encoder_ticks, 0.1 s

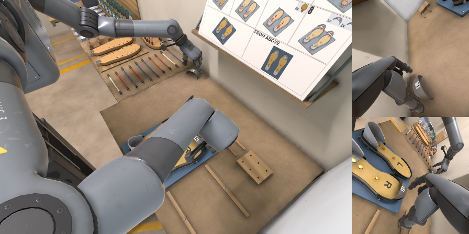R joints -2 84 -31 117 95 -36 -73, 422 -340 973, 24 -13 -96, 12 99 -10, 53, tips 16 -1 124, 28 94 125, 6 44 74, -13 40 66. L joints 33 15 -32 63 51 -49 -52, 654 78 910, 21 6 -98, -37 93 -2, 59, tips 17 6 124, 28 -96 127, 6 -44 75, -13 -40 67. Torso joints 859. Base. Camera 199 -577 1529, 27 54 -79, 86 -51 -6
2026,3009,1694,3381,3130,1637,1214,53,16,-1,124,28,94,125,6,44,74,-13,40,66,2427,2221,1689,2761,2627,1494,1451,59,17,6,124,28,-96,127,6,-44,75,-13,-40,67,859,0,0,2048

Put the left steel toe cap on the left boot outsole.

2027,3008,1693,3380,3129,1636,1214,53,16,-2,123,28,94,125,6,44,74,-13,40,66,2438,2207,1684,2707,2651,1520,1411,59,17,6,124,29,-100,125,6,-44,76,-13,-40,67,859,0,0,2048
